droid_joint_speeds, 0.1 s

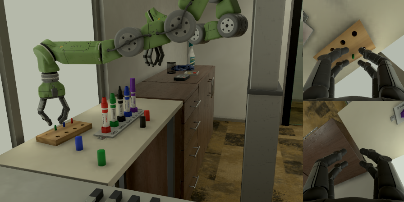R joints 23 -25 92 47 117 151 34, 442 -351 205, 0 0 -100, 50 87 0, 31, tips 19 -24 147, 18 24 146, -18 23 147, -18 -23 146. L joints 11 26 36 28 35 -110 -111, 619 304 69, 0 0 -100, 71 71 0, 22, tips 19 19 147, 18 -19 147, -18 -19 147, -18 20 147. Torso joints 785. Base. Camera -64 1125 398, 33 -91 -25, -94 -33 -2

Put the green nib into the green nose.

[0.00, 0.00, 0.00, 0.00, 0.00, 0.00, 0.00, 0.75, 0.000, 0.000, 0.000, 0.000, 0.000, 0.000, 0.000, 0.000, 0.000, 0.000, 0.000, 0.000, 0.00, 0.10, -0.24, -0.04, -0.12, 0.24, -0.11, 0.82, 0.000, 0.000, 0.000, 0.000, 0.000, 0.000, 0.000, 0.000, 0.000, 0.000, 0.000, 0.000, 0.000, 0.000, 0.000, 0.00]
